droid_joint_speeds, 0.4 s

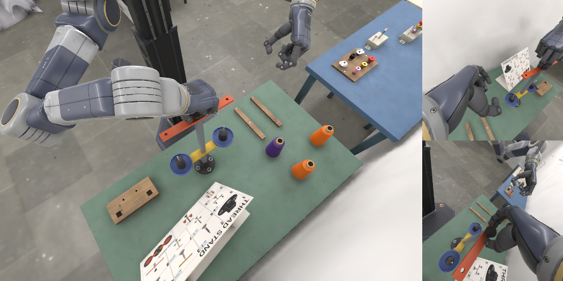R joints 50 82 -64 95 115 -94 -50, 411 -148 448, -1 0 -100, -17 99 1, 34, tips 15 22 124, 24 72 125, 7 71 126, -10 40 65, -21 39 59. L joints 62 64 -59 119 85 -77 45, 415 106 463, -16 -60 -79, -96 26 0, 23, tips 17 -20 107, 17 -73 108, 6 -44 74, -10 -40 66, -21 -39 60. Torso joints 690. Base. Camera 657 -281 900, -33 23 -92, 61 79 -1

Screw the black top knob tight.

[-0.24, 0.05, -0.03, -0.29, 0.16, -0.35, -0.62, 0.88, 0.001, 0.014, -0.002, 0.000, -0.008, 0.000, 0.000, -0.011, -0.002, 0.000, 0.000, 0.000, 0.000, 0.000, 0.000, 0.00, 0.00, 0.00, 0.01, 0.00, 0.00, 0.00, 0.76, 0.000, 0.000, 0.000, 0.000, 0.000, 0.000, 0.000, 0.000, 0.000, 0.000, 0.000, 0.000, 0.000, 0.000, 0.000, 0.001, 0.000, 0.000, 0.000]
